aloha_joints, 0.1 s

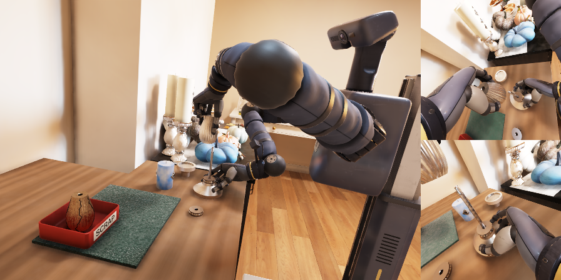R joints 83 -5 -119 116 -164 103 11, 428 124 28, 53 64 -56, 77 -63 0, 41, tips 18 8 125, 17 85 126, 6 44 67, -10 41 60, -22 40 54. L joints 125 59 -105 125 98 -59 26, 445 149 227, 0 1 -100, -75 67 1, 47, tips 15 -15 124, 24 -77 125, 6 -77 125, -10 -43 56, -22 -42 51. Torso joints 597. Camera 154 874 397, 35 -90 -26, -91 -39 11
[2.180, 1.029, -1.833, 2.175, 1.708, -1.033, 0.450, 0.49, 0.015, -0.015, 0.124, 0.024, -0.077, 0.125, 0.006, -0.077, 0.125, -0.010, -0.043, 0.056, -0.022, -0.042, 0.051, 1.450, -0.081, -2.083, 2.023, -2.862, 1.795, 0.185, 0.43, 0.018, 0.008, 0.125, 0.017, 0.085, 0.126, 0.006, 0.044, 0.067, -0.010, 0.041, 0.060, -0.022, 0.040, 0.054, 0.597]

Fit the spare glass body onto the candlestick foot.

[2.155, 1.014, -1.822, 2.199, 1.707, -1.000, 0.432, 0.33, 0.016, -0.035, 0.121, 0.023, -0.067, 0.124, 0.006, -0.067, 0.123, -0.010, -0.043, 0.056, -0.022, -0.041, 0.051, 1.445, -0.081, -2.087, 2.016, -2.857, 1.785, 0.183, 0.27, 0.014, 0.014, 0.124, 0.015, 0.078, 0.126, 0.006, 0.044, 0.067, -0.010, 0.041, 0.060, -0.021, 0.040, 0.054, 0.597]
